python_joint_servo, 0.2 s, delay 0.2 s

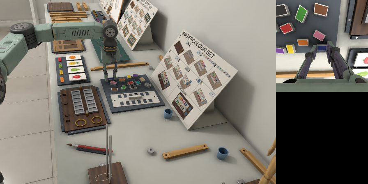R joints -78 92 86 90 88 94 80, 697 299 34, 0 0 -100, -100 5 0, 29. Torso joints 567. Base. Camera 460 -692 667, 30 76 -58, 94 -32 7
arm.servo_j([-1.353, 1.614, 1.501, 1.574, 1.531, 1.636, 1.394])
arm.gripper.move(0.029)
torso.move(0.567)
base.move(0.000, 0.000, 0.000)

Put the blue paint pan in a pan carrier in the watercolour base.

arm.servo_j([-1.367, 1.675, 1.460, 1.629, 1.481, 1.669, 1.028])
arm.gripper.move(0.024)
